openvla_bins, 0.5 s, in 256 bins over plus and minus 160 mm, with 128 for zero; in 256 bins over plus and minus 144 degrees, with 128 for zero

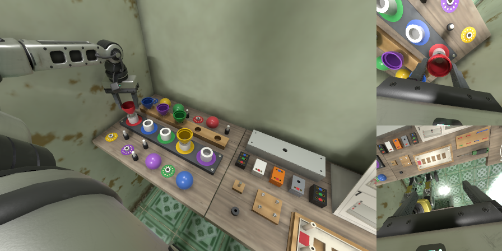R 378 113 31, 0 70 72, 84 39 -38, 110. L -242 -81 620, 0 70 71, -100 1 0, 55. Base. Head 33 46. Camera 1312, 0 -70 -72

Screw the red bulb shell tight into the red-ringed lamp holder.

128 128 128 128 128 128 255 128 132 131 128 132 132 117 128 128 128 128 128
